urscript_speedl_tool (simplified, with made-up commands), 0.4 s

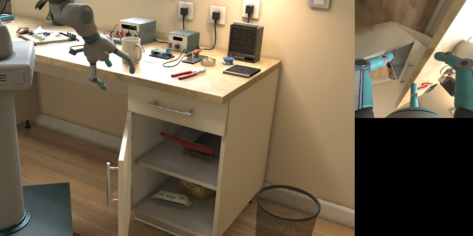R -215 484 1623, 36 82 45, 51 -58 64, 119, tips 0 -69 179, 60 35 179, -60 35 179. Camera 1267, 2 37 93, 100 -5 0

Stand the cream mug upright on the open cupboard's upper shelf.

speedl(in_tool([0.046, 0.175, -0.040, -0.27, 0.41, -0.51]), a=5)
rq_move(90)
set_thumb([0.000, 0.000, 0.000])
set_index([0.000, 0.000, 0.000])
set_middle([0.000, 0.000, 0.000])
